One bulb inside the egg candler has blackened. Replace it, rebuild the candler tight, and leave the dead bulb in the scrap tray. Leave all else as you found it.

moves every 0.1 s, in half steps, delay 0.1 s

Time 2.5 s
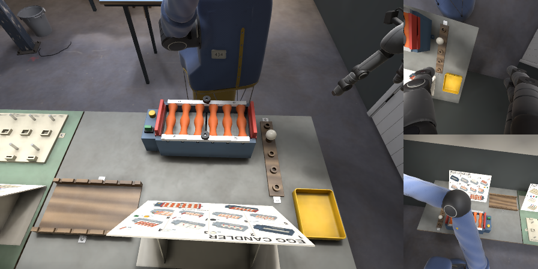C556 R611604357500600500599500515152t500408677i515590678m485590678e510521415

R500498503
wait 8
Rt500501500i500499500m500499500
R501496502t500509500i500491500m500491500
R501492502t500512500i500488500m500488500
Rt500511499i500489499m500489499
Rt500508499i500490499m500490499
Rt500506500i500489500m500489500
Rt500506500i500488500m500488500
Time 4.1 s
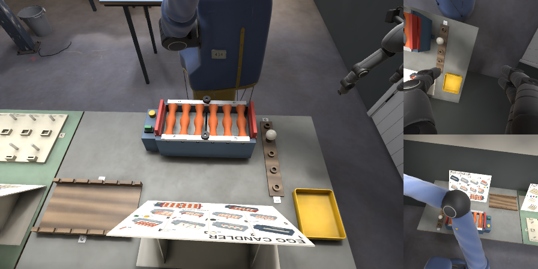C556 R611603357500600500599500515127t500424676i515573678m485573678e510521415

Rt500506500i500488500m500488500
Rt500507500i500488500m500488500
R501496504t500508500i500488500m500488500
R501496507t500509500i500488500m500488500
Rt500509500i500488497m500488497
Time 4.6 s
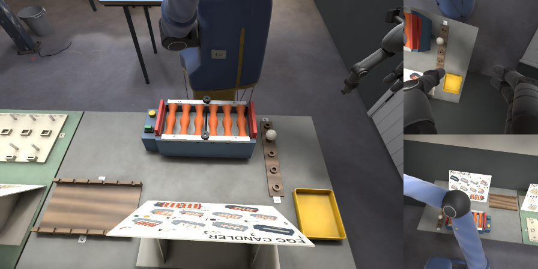C556 R611603357500600500599500515097t500434677i515554678m485554678e510521415

Rt500509500i500488491m500488491
Rt500510500i500487484m500487484
R501498502t500510500i500488486m500488486
Rt500511494i500496492m500496492
R500492503t500512488i500497497m500497497
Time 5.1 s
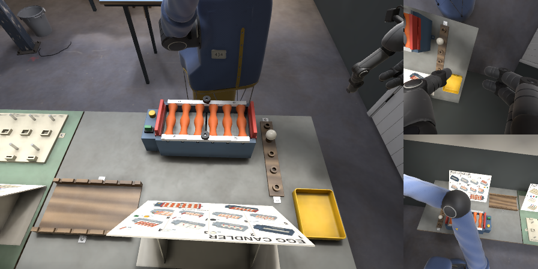C556 R611603357500600500599500515059t500452675i515533661m485533661e510521415

R500484503t500512484i500497499m500497499e503488497
R500474503t500512489i500499499m500499499e503476495
R501468502t500508499i500494498m500494498e502470493
R501462502t500496503i500499500m500499500e503466497
R500454503t500499498e504462502
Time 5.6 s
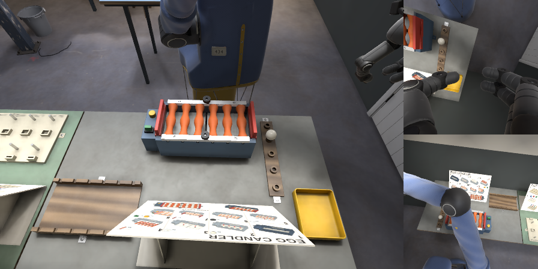C556 R611597357500600500599500515040t500467662i515529659m485529659e510513416

R501448504t500501496e507460505
R501450504t500504496e507460502
R501454502t500504498i500495499m500495499e504460499
R501458502t500501499i500501500m500501500e505462496
R500458503i500501500m500501500e503462497
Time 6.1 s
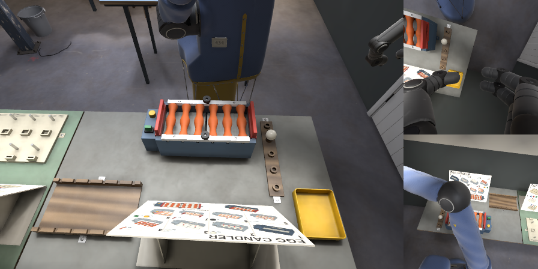C556 R611584357500600500599500515037t500468658i515528660m485528660e511502417

R500458503e503462497
R500458503e502462496
R501458504e505462496
R500458503e505462496
R501456502e503462497
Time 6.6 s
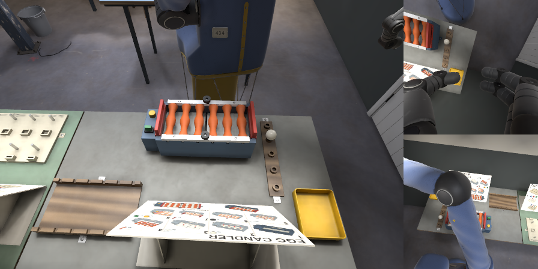C556 R611572357500600500599500515040t500468658i515530660m485530660e511490417

R501458502e503462495
R501458504e503462497
R500458503e503462497
R500456503e503462497
R500456503e504462499
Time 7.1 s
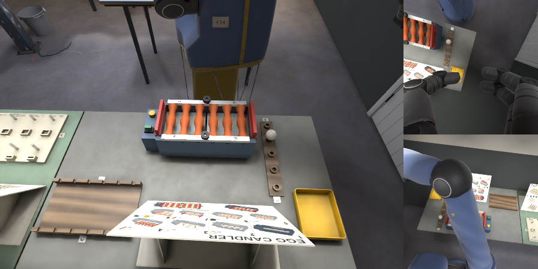C556 R611561357500600500599500515040t500468658i515530660m485530660e511479417

R501460504e505464496
R501460504e505464496
R501458502e503464497
R501458502e503464497
R500460503e505464496
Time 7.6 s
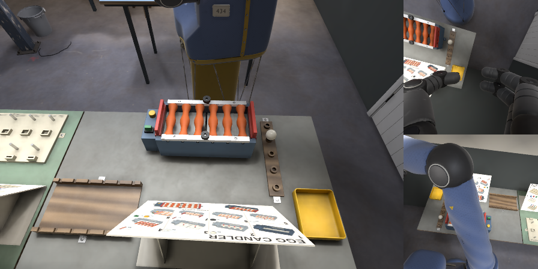C556 R611549357500600500599500515040t500468658i515530660m485530660e511468417

R501460504e505464496
R501458504e503462497
R500458503e503462497
R500458503e505464496
R500462503e503464495
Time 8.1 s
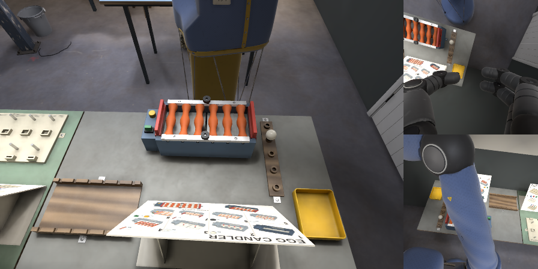C556 R611539357500600500599500515040t500468658i515530660m485530660e511457417

R501468502e499466490
R501476502e500474487
R501486504e502486493
hold
hold
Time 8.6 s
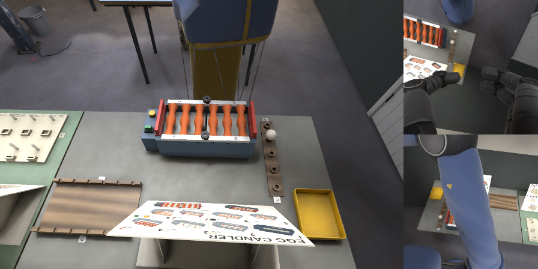C556 R611533357500600500599500515040t500468658i515530660m485530660e510451415

hold
hold
hold
B500501498
B501505490
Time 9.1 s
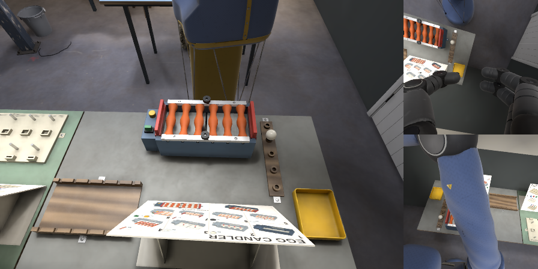C556 R611533357500600500599500515040t500468658i515530660m485530660e510451415

B502512477
B504520463
B505526450
B506531440
B508535433
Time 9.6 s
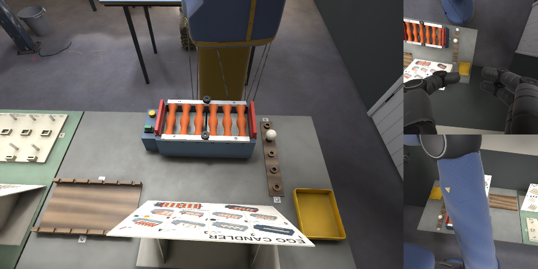C556 R599533344500600500600500500040t500468658i515530660m485530660e508451418

B508537430
B508537429
B508535432
B507532439
B505527449
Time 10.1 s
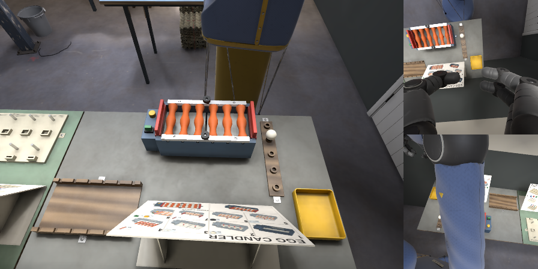C556 R572533327500600500596500472040t500468658i515530660m485530660e505451422

B504521460
B503514473
B501506488
hold
hold
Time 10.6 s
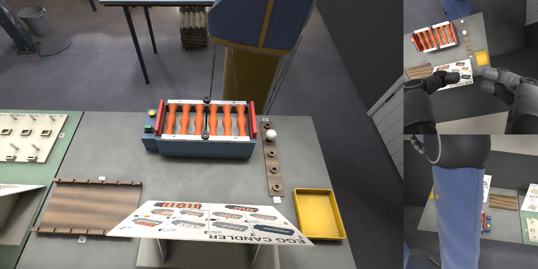C556 R565533324500600500594500466040t500468658i515530660m485530660e504451424

hold
hold
hold
R485514507500506500500
R466532516500514500500
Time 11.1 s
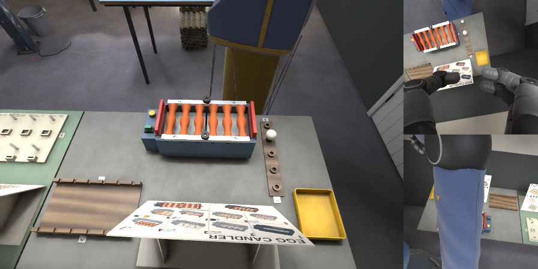C556 R564534325500600500593500464040t500468658i515530660m485530660e502451423

R445550521500522500500
R430564523500526500500
R423572527500530500500e387530479
R423576530500532500500e388532483
R422576533500532500500e392538485
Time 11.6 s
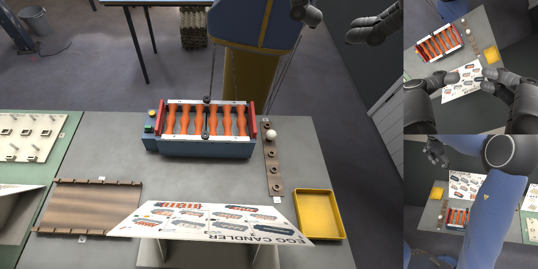C556 R545553331500600500581500441040t500468658i515530660m485530660e472457419

R423576530500532500500e397542488
R421578528501532502500e403544489
R421578528501532502500e407546493
R421578528500532500500e410546496
R421578528500534500500e413548501
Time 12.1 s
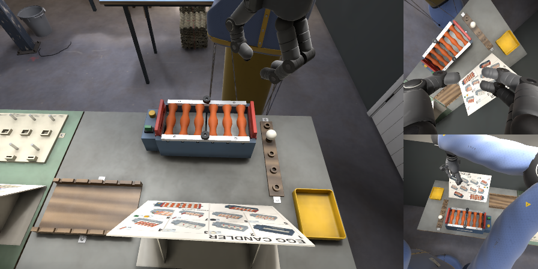C556 R522575339500600500559500419040t500468658i515530660m485530660e445469418

R423578530500534500500e416550501
R427582529501532502500e422554501
R433586526501532502500e429556498
R442594521500534500500e437560494
R453600516500534500500e446564486
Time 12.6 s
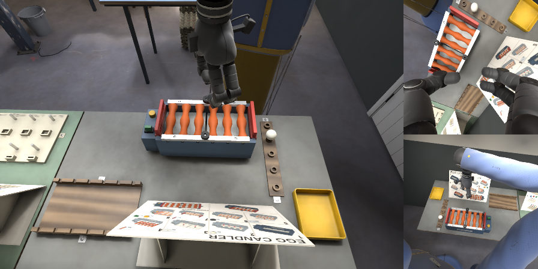C556 R500603346501600500526500404040t500468658i515530660m485530660e424484418

R466604513500534500500e456568477
R481600509498532501500e470566471
R492590507498526501500e478562469
R498576504498522501500e488552471
R503560503500518500500e492542475
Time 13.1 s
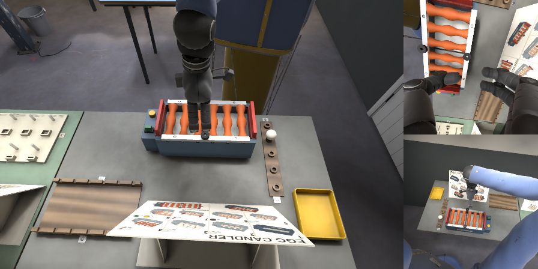C556 R496628348500600500500500400040t500468658i515530660m485530660e417500411

R504540502500512500500
R501524502498506501500
R503510503498504501500
R503502503
R503500500
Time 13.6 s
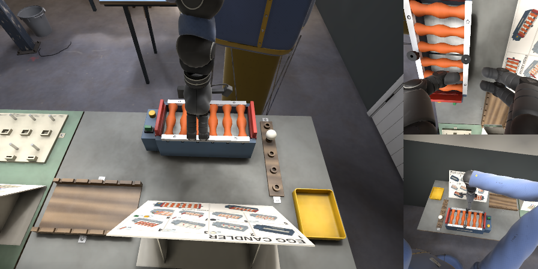C556 R496633348499600500495500400040t500468658i515530660m485530660e416504408

hold
hold
hold
hold
R509516508
R517538514500498500500
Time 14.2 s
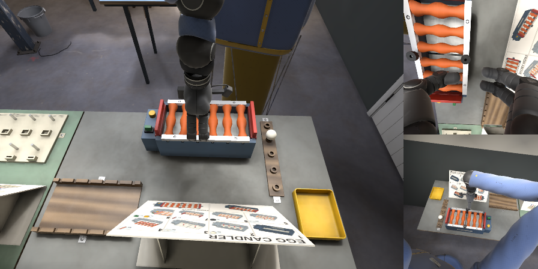C556 R496635348500600500495500400040t500468658i515530660m485530660e416505407

R522556516e502538475
R522564516e503540473
R516562513500498500500e500540476
R509552508e499538480
R504536505e495528488
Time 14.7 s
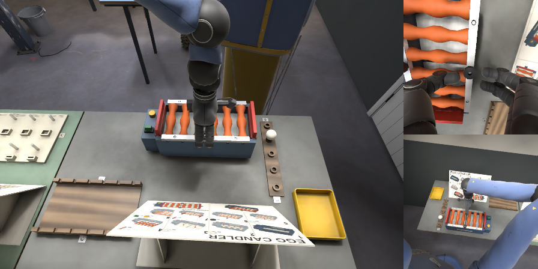C556 R500653352500600500497500400040t500468658i515530660m485530660e418515400

R503522503e495520494
R501510502e493512498
Re494506500
hold
R504500502
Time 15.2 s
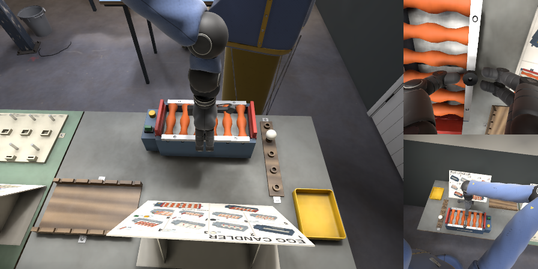C556 R500655352500600500497500400040t500468658i515530660m485530660e418517399

hold
hold
R501496502
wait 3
Rt500506500i500495500m500495500
hold
hold
